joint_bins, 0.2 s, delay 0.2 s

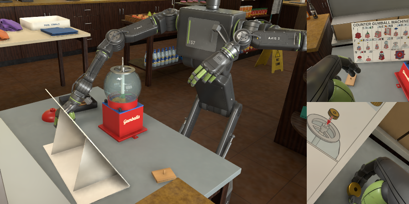R joints 71 33 -120 45 64 -24 66, 633 -382 14, 0 -1 -100, 94 -33 0, 21, tips 15 28 124, 24 64 125, 7 63 125, -10 40 60, -21 40 54. L joints 110 74 -108 142 64 -50 90, 379 146 341, -1 -51 -86, -100 0 1, 70, tips 15 -5 125, 24 -89 125, 6 -89 125, -10 -41 66, -21 -39 60. Torso joints 430. Base. Camera 1319 616 722, -73 -53 -43, -60 80 5

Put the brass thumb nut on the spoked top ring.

140 138 125 149 121 122 134 15 128 128 128 128 128 128 128 128 128 128 129 127 128 128 128 128 128 128 129 128 128 128 184 128 128 128 128 128 128 128 128 128 128 128 128 128 128 128 128 128 128 128
